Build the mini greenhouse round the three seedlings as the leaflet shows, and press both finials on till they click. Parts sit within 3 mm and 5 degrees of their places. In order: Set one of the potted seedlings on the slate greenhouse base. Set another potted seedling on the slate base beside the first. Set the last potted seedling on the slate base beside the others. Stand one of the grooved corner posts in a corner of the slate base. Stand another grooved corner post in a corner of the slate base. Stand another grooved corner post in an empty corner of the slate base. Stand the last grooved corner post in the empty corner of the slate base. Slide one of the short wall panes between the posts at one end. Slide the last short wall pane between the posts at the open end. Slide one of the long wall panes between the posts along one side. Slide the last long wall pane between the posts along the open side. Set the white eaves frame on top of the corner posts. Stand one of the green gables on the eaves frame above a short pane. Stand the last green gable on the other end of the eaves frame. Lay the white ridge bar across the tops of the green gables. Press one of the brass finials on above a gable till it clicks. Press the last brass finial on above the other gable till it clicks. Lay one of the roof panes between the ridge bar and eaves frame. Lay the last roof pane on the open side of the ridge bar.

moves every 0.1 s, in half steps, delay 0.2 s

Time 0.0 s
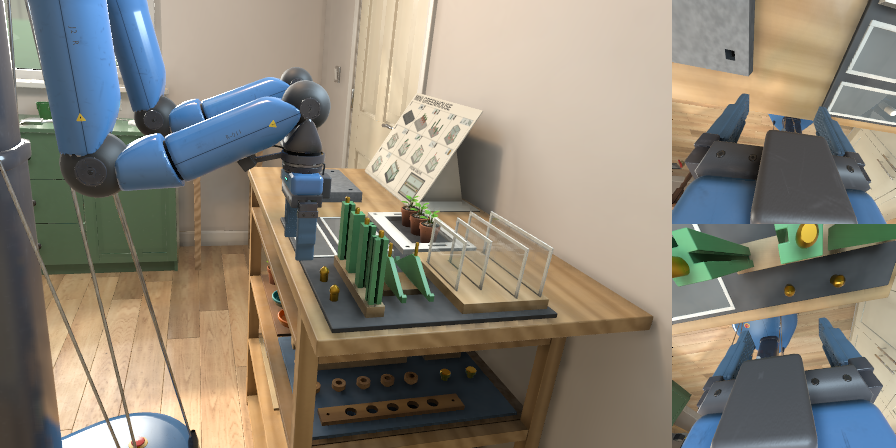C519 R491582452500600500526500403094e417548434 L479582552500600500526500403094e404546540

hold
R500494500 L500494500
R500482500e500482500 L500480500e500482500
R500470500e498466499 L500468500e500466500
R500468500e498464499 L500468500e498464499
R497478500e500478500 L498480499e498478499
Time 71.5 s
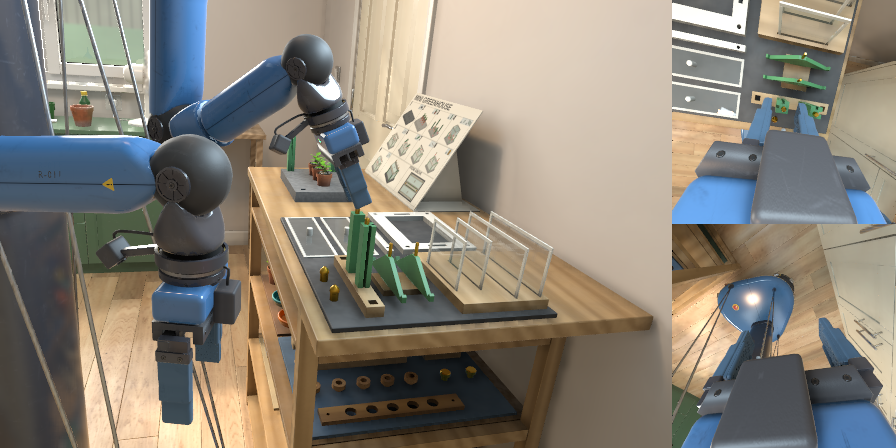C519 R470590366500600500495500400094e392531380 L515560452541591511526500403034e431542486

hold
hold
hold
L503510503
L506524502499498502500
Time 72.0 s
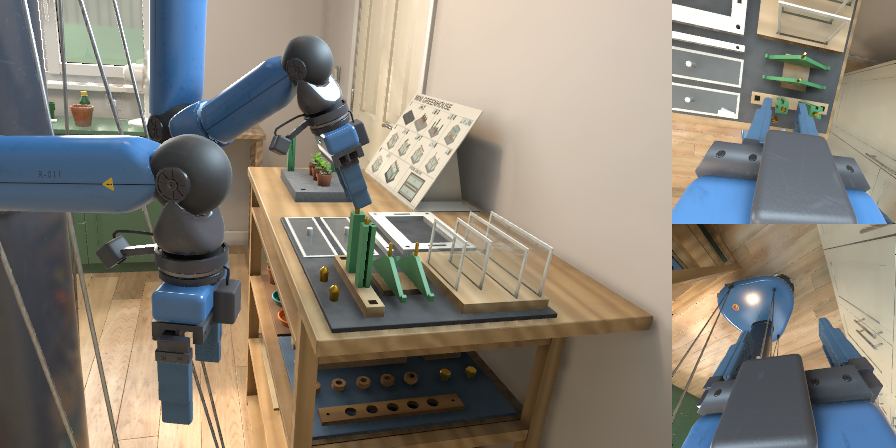C519 R470590366500600500495500400094e392531380 L515561452541590511525500403034e431542486

L509538502
L510548504
L512554505
L512552505
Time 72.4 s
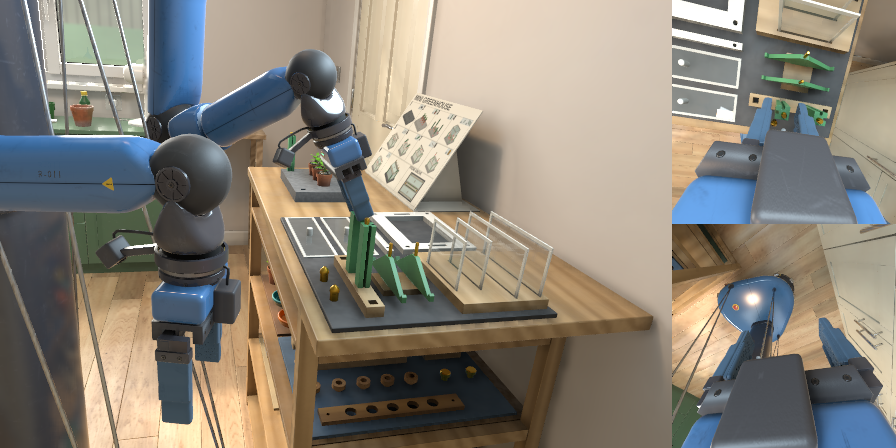C519 R470590366500600500495500400094e392531380 L517568453540591511526500403034e429541486

L509540502
L506528500
L503516500
hold
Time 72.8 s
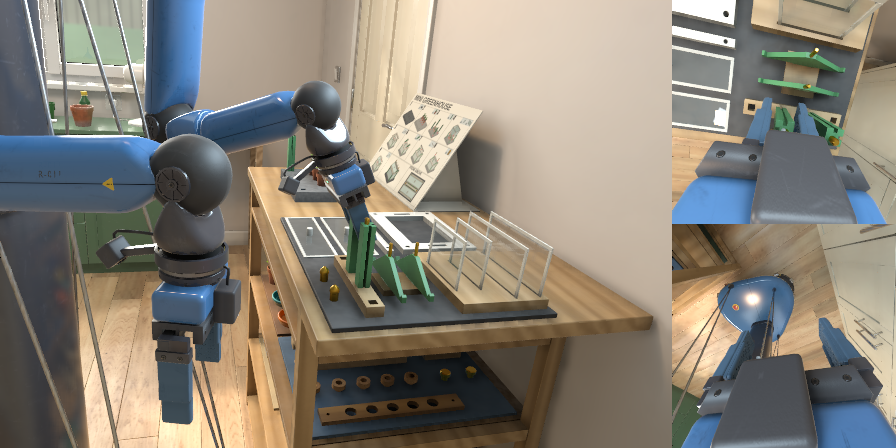C519 R470590366500600500495500400094e392531380 L519578454540591511526500403034e428541487

hold
L500498500500500500466
hold
hold
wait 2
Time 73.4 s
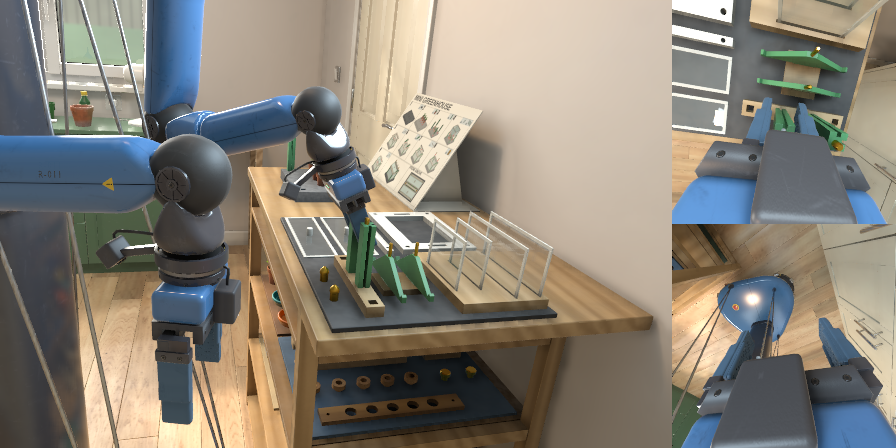C519 R470590366500600500495500400094e392531380 L519578454540591511526500403032e428541487

hold
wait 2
L500488500
L500474500
L500458500
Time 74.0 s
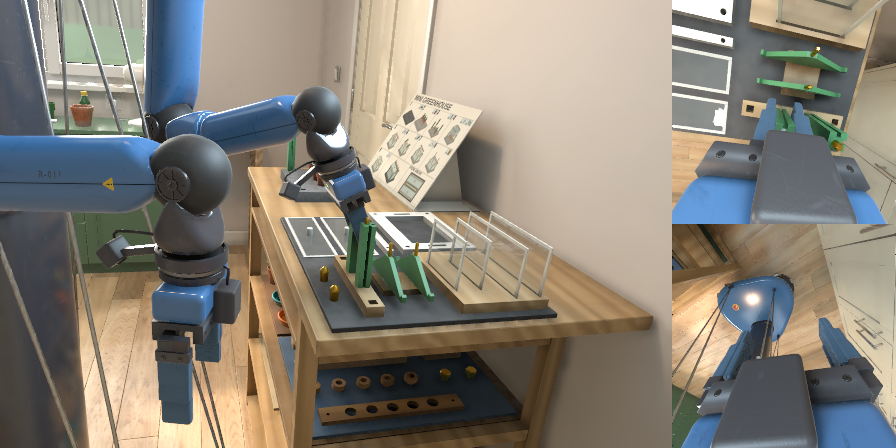C519 R470590366500600500495500400094e392531380 L519578454540591511526500403024e428541487

L500448503
L499450513500496500500
L499456526502492501500
L500472543502486501500
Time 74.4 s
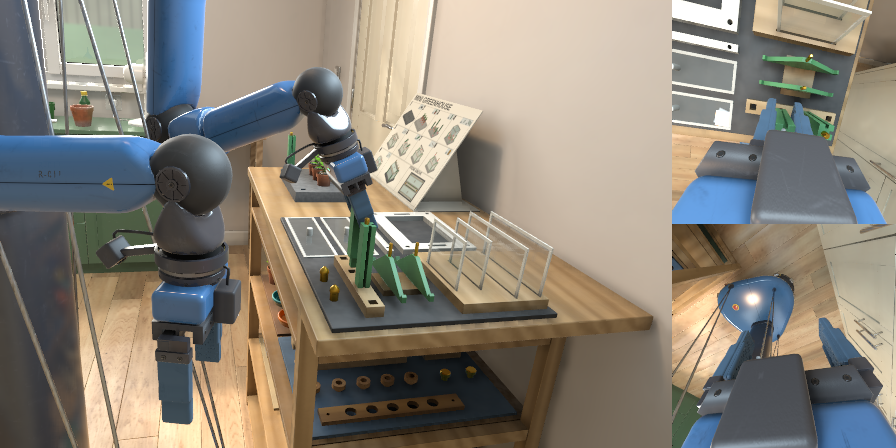C519 R470590366500600500495500400094e392531380 L519569454541591511526499404024e430542485

L498486560501480498500
L497492582501472498500
L496492598500468500500
L495492605500466500500
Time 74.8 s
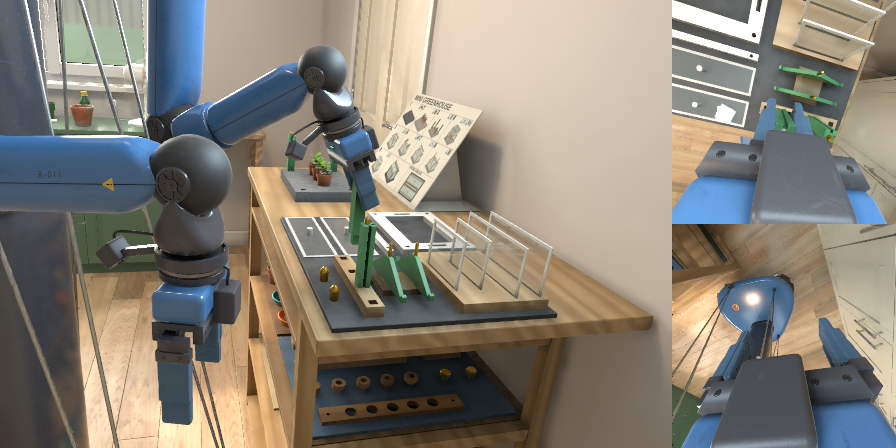C519 R470590366500600500495500400094e392531380 L519563465539591516538500408024e429541484

L497492606501464498500
L496492608503462500500
L496492608502464501500
L496494608502464501500
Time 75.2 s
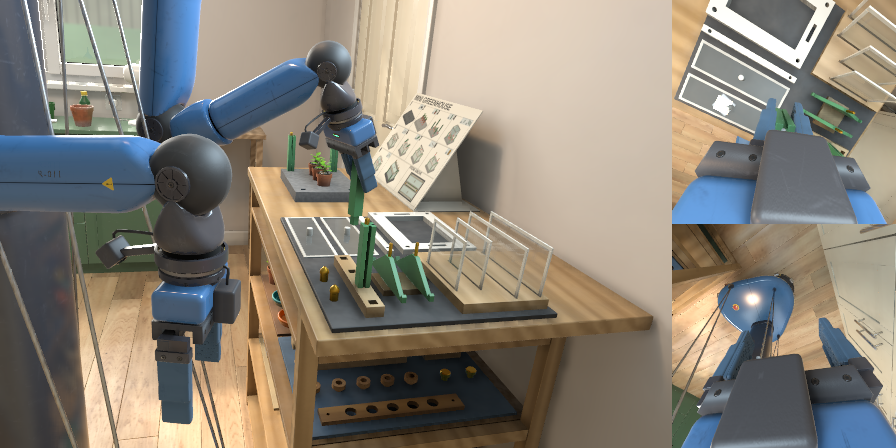C519 R470590366500600500495500400094e392531380 L519562488534591525561499421024e427541481

L496494608503464500500
L496494608501464498500
L496496608500464500500
L496498608502464501500
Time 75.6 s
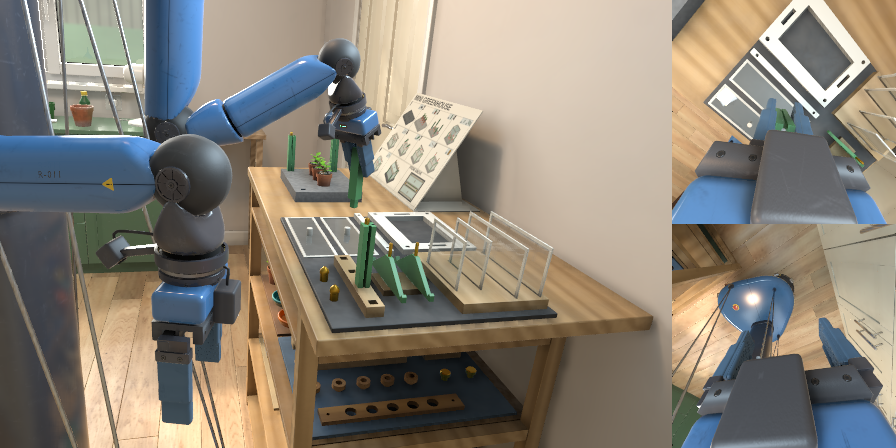C519 R470590366500600500495500400094e392531380 L518560512525591533580500440024e434542479

L497498606503464500500
L497498606503462500500
L494500607502464501500
L494502607500464500500
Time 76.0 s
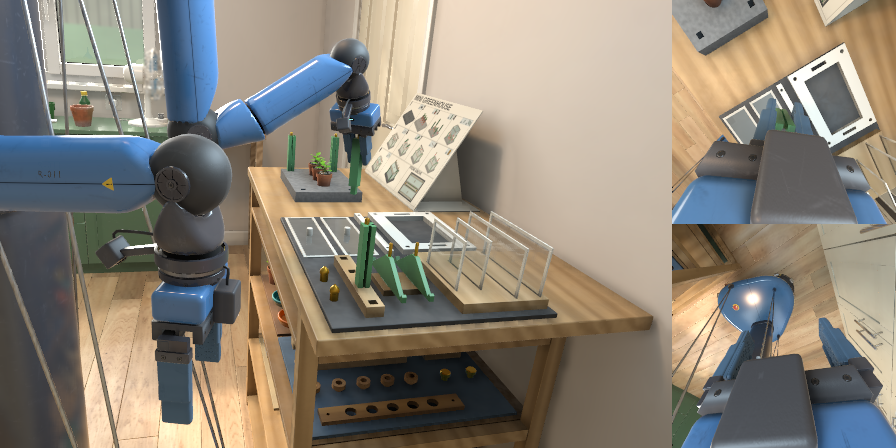C519 R470590366500600500495500400094e392531380 L518560535515591539593500464024e445542483

L495502605501464498500
L495502605503464500500
L495502605502464501500
L497502601500466500500
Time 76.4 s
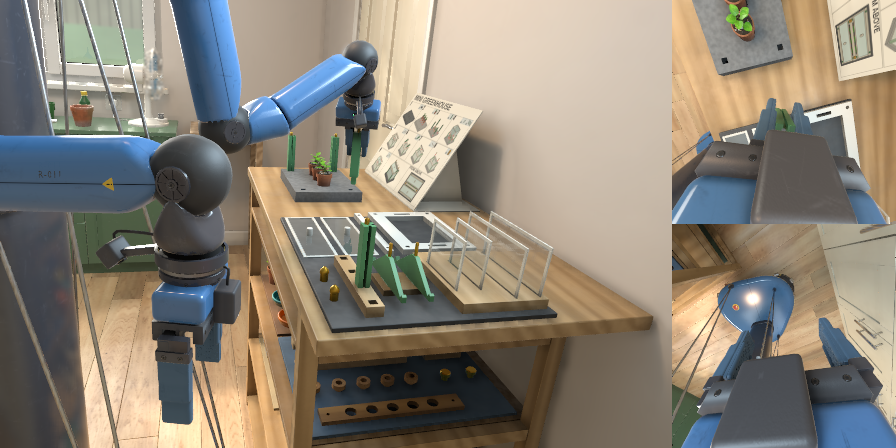C519 R470590366500600500495500400094e392531380 L517561558504591542600500491024e457539493

L498502594501468498500
L498504578501474498500
L498508560500480500500
L500522540500486500500
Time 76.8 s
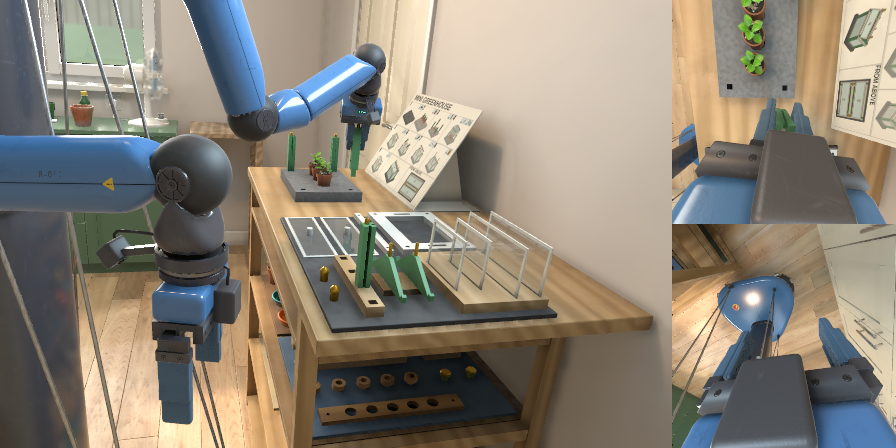C519 R470590366500600500495500400094e392531380 L516561580493591542599500516024e466534505

L500538521500492500500
L501538508
L502528501
L501518498501500498500
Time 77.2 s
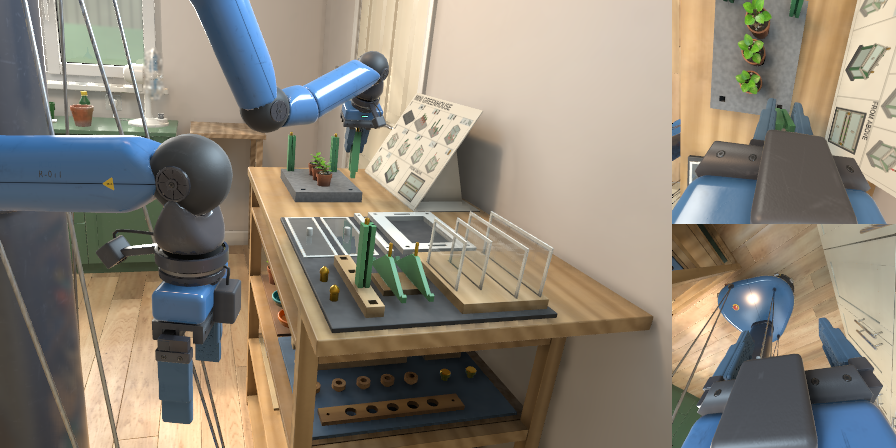C519 R470590366500600500495500400094e392531380 L516568587489591540597500525024e468533509

L500510500
hold
hold
hold
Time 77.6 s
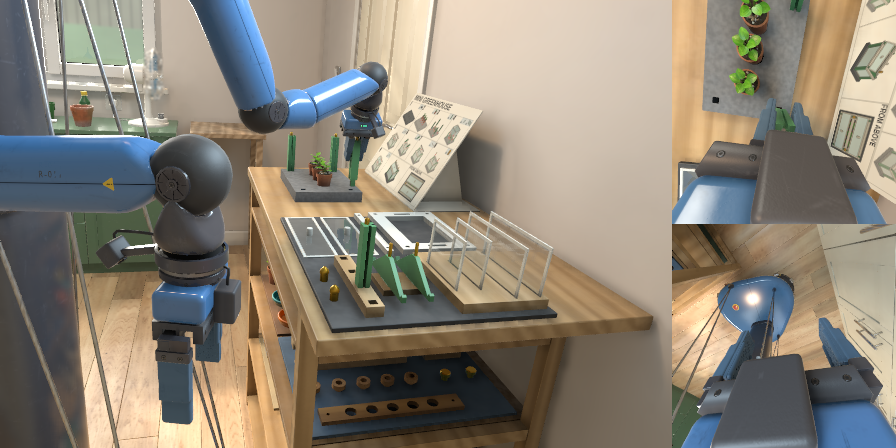C519 R470590366500600500495500400094e392531380 L516571588490591541597499525024e467533508

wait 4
L498502499
L497506500499500502500
L499508502
L499508502
L499508502
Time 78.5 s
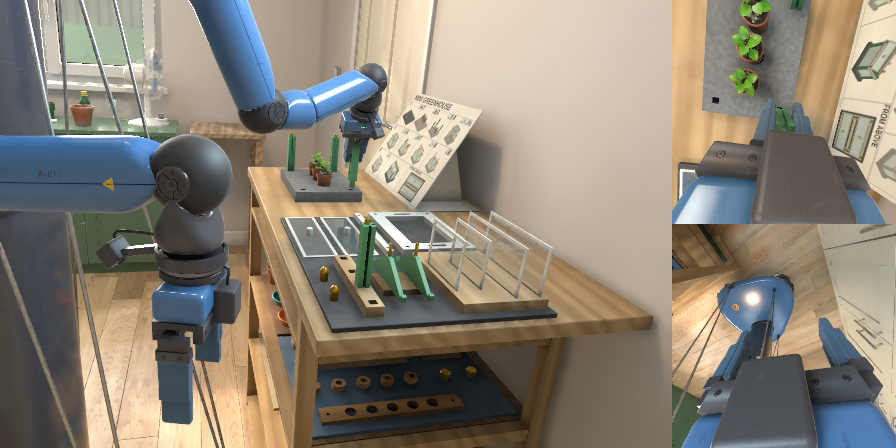C519 R470590366500600500495500400094e392531380 L516572588489591540597500525024e467533508

L500508500
L500508500
L498510499
L498510499
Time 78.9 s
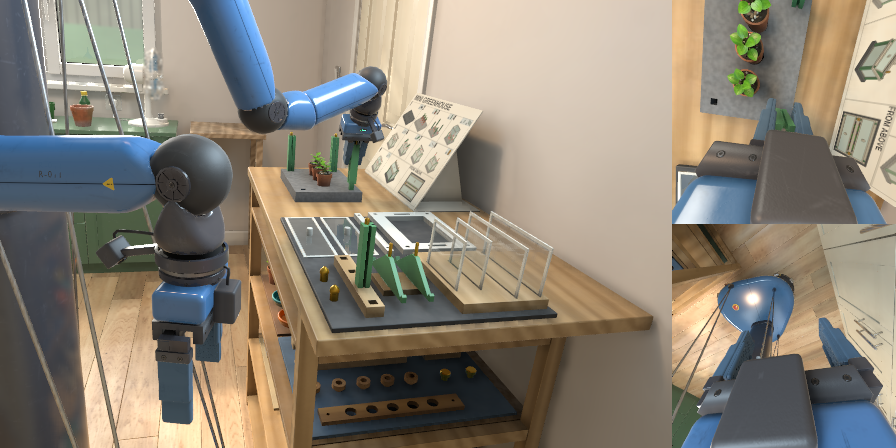C519 R470590366500600500495500400094e392531380 L516574588489591540597500525024e467533508

L500510500
L500508500
L500508500
L500508500
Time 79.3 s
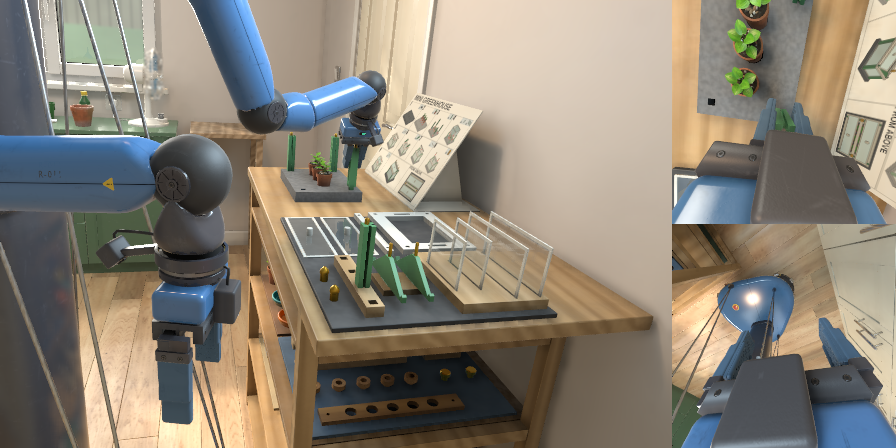C519 R470590366500600500495500400094e392531380 L516577588489591540597500525024e466533508

L500508500
L500506500
hold
hold
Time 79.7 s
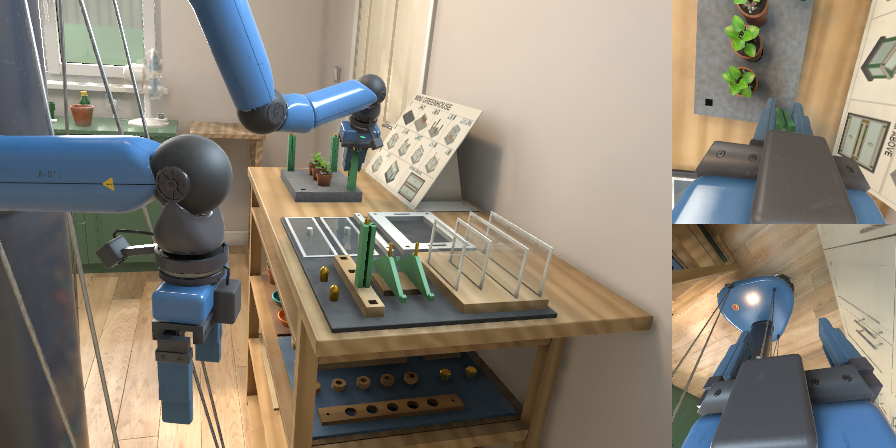C519 R470590366500600500495500400094e392531380 L516578588489591540597500525024e466533508

L500502500500500500510
hold
hold
hold
hold
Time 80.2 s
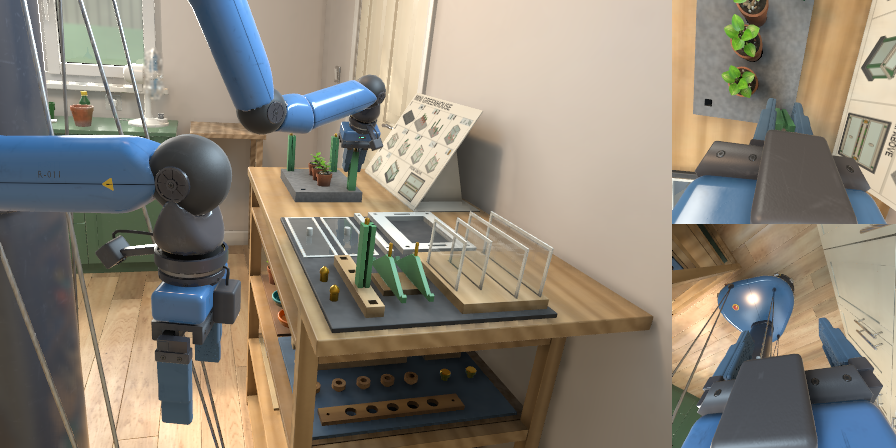C519 R470590366500600500495500400094e392531380 L516579588489591540597500525034e466533508

hold
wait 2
L500488497
L500474494
L502462491
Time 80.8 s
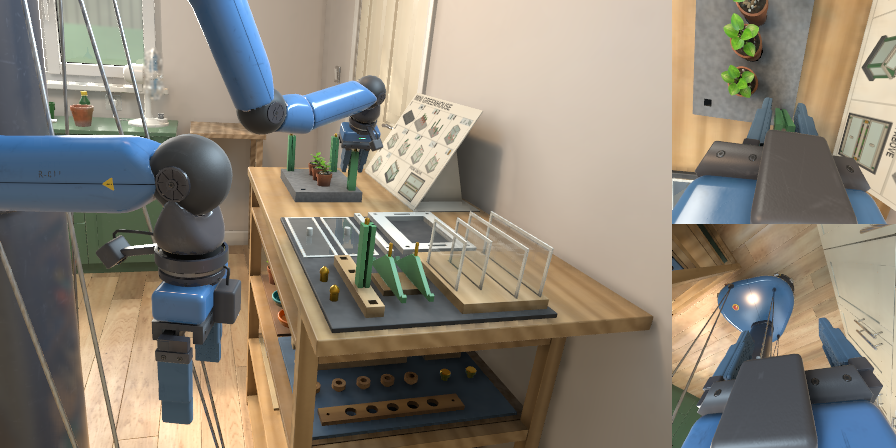C519 R470590366500600500495500400094e392531380 L516578588489591540597500525034e466533508

L504454490
L504450490
L502448489
L502444491
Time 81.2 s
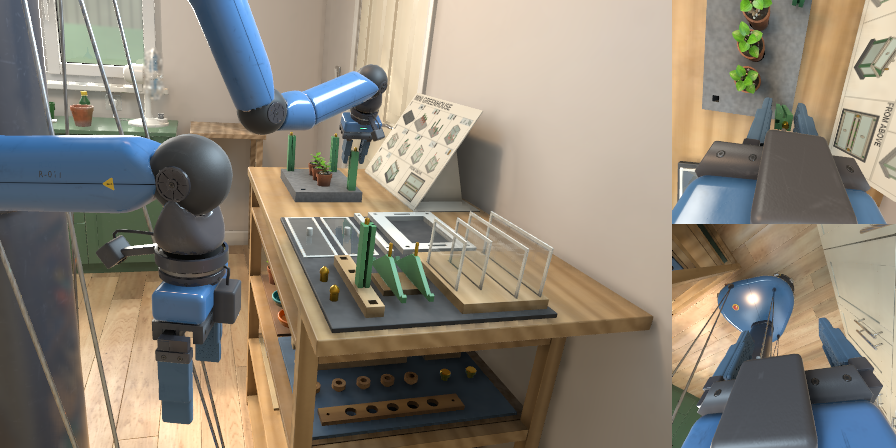C519 R470590366500600500495500400094e392531380 L516570586490591541597500525034e467533508

L501442493499500502503
L499448489499502502500
L500456479500506500500
L502472462500512500500
